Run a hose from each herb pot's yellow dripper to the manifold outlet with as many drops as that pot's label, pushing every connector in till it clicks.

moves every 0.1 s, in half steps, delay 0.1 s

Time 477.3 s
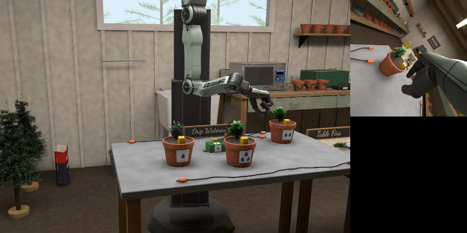C512 R622589676540591492578470555014t520533649i521579650m508552589r487549580e527559726

R515530567489466489500
R513530569489466489500
R511530569489466487500
R509528567489468487500
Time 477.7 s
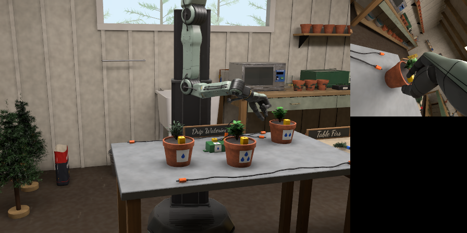C512 R626596691550587495558471576014t520533649i521579650m508552589r487549580e524559729

R507528567489468487500
R507528567489466487500
R507526565489466485500
R505526565489468485500
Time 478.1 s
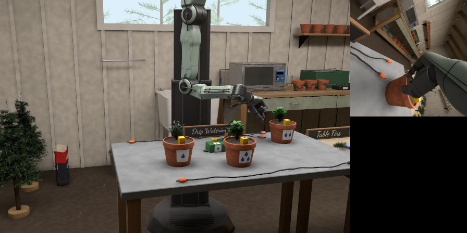C512 R628602706558581501534474590014t520533649i521579650m508552589r487549580e522559730

R505526565489468485500
R503528562489468485500
R503526562489468483500
R505526561489468483500
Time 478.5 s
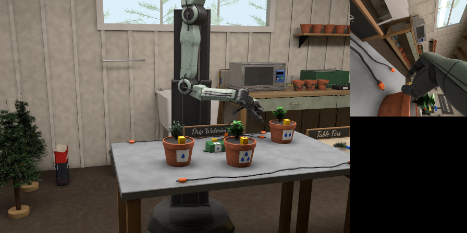C512 R629608721566574509509480598014t520533649i521579650m508552589r487549580e521559730

R508528559489470483500
R508530555491472485500
R509530545493476487500
R510524533495482490500
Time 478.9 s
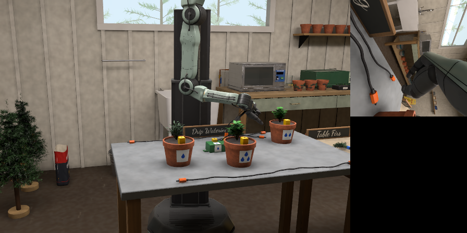C512 R631614734572567519485489598014t520533649i521579650m508552589r487549580e521559729

R507516519496490494500
R505510508498496498500
hold
R500502500
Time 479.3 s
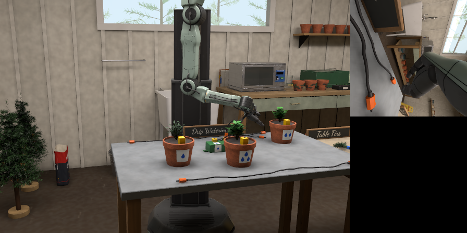C512 R633617738573564522478492597014t520533649i521579650m508552589r487549580e523559727

R500500500
hold
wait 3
R506512504
R513526511
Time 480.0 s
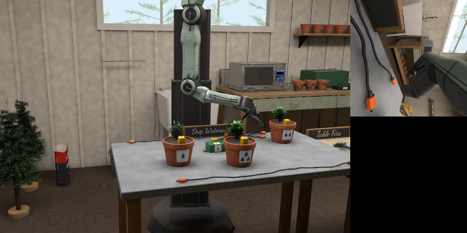C512 R633617738573564522478492597014t520533649i521579650m508552589r487549580e524559727

R521542518500502498500
R523552520
R519550513
R511542509
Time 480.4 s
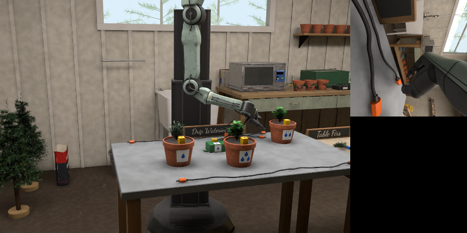C512 R637626741574564521479492597014t520533649i521579650m508552589r487549580e528559725

R506530504
R502518502
hold
R500504500500500502500
